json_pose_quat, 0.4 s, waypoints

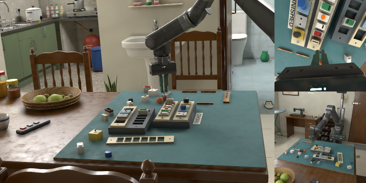R 645 -288 109, 0 0 -100, 93 36 0, 7. Base. Camera 413 1401 573, 20 -94 -26, -98 -19 -7
{"arm": {"position": [0.645, -0.288, 0.109], "rotation": [0.003, -0.567, -0.823, 0.000], "gripper": 0.007}, "base": [0.000, 0.000, 0.000]}

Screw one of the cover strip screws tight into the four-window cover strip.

{"arm": {"position": [0.748, -0.244, 0.109], "rotation": [0.001, -0.329, -0.944, -0.004], "gripper": 0.000}}
